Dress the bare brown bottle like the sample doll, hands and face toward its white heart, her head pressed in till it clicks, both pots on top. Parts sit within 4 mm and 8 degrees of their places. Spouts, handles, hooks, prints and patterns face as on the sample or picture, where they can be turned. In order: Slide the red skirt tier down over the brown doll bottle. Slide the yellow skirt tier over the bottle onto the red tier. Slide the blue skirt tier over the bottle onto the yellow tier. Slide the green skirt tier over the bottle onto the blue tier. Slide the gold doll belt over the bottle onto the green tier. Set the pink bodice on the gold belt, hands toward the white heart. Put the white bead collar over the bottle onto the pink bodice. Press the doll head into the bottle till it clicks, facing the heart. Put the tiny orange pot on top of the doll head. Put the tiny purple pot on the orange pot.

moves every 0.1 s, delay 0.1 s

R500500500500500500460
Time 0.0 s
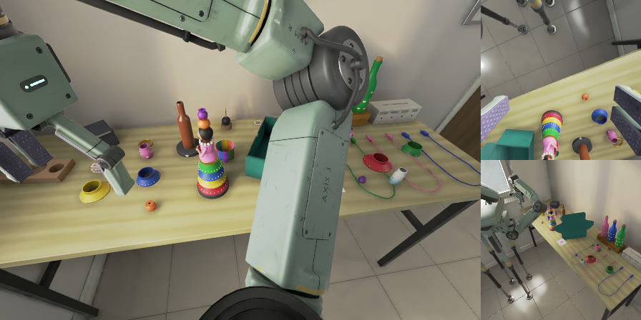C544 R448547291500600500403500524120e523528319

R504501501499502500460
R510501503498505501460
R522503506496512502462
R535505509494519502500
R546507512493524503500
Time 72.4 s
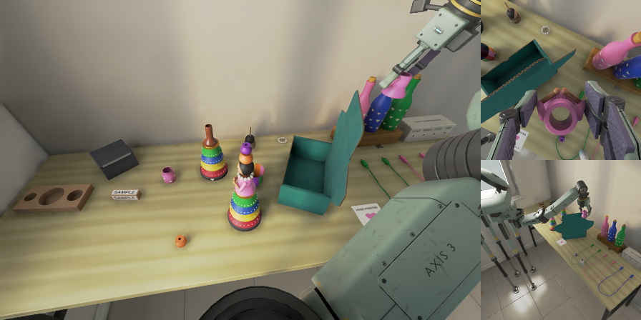C544 R591549377480594528580500560061e571544293

R449480480500471501500e500482483
R446490480499470501500e502486483
R446499482499470501500e503494487
R444509485499470501500e505502492
R446515487499471501500
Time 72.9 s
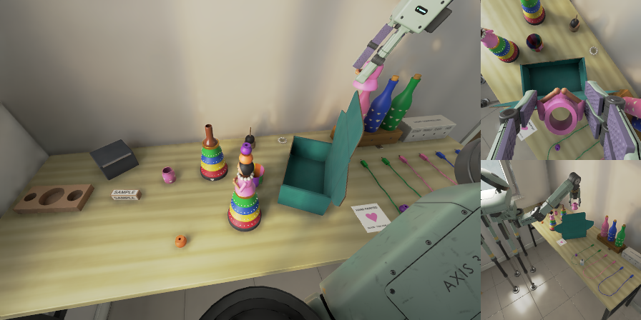C544 R564543367469594514540499592061e571537286

R445521489499470501500
R446525491500470501500
R448527495500471501500
R448527497499471500500
R447527500499470500500e490508523
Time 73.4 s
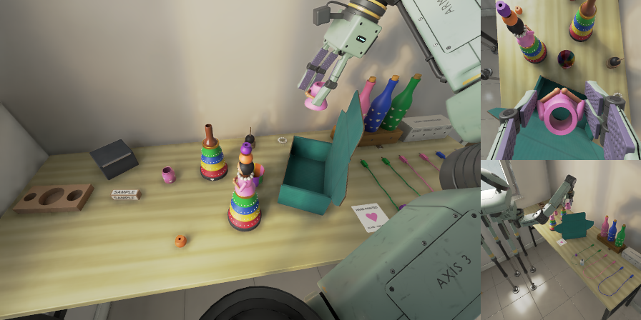C544 R536554362466594496488500599061e573543288

R449524503500471500500e486501522
R450521505500470500500e481502528
R450518507501470500500
R451516510501470500500
R453513511500470500500e466499533
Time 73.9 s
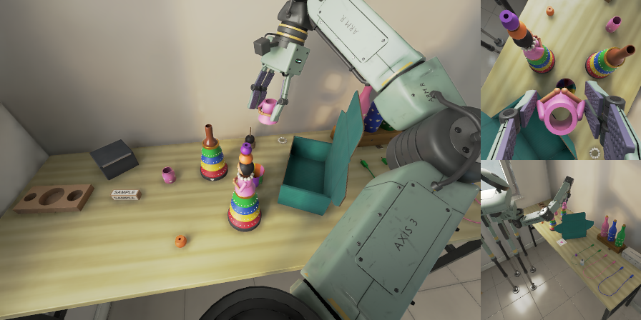C544 R510565364474594479438500579061e565547303

R454511512500470500500e462490528
R456509513501471500500e460486524
R455508514501470500500e455485523
R457508515501471500500e452484520
R459508515501472500500e451486517
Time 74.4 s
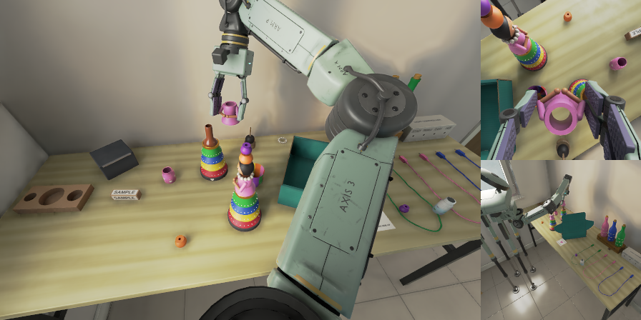C544 R486571371489594469406501535061e544543318

R464508514501475501500e456490513
R476509510501483501500e471497509
R486510507501490500500
R495506503501496500500
hold
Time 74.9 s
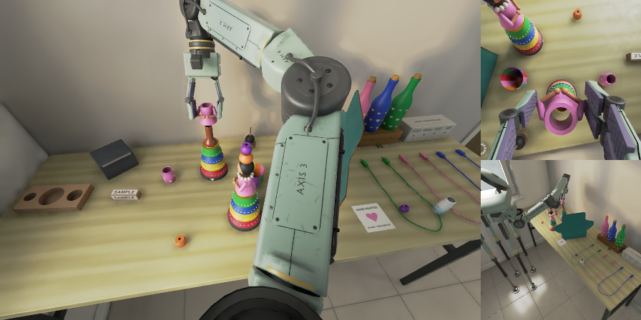C544 R473575377499595467400500503061e525539325

R500500500
hold
R500501500
R501505499
R501511499
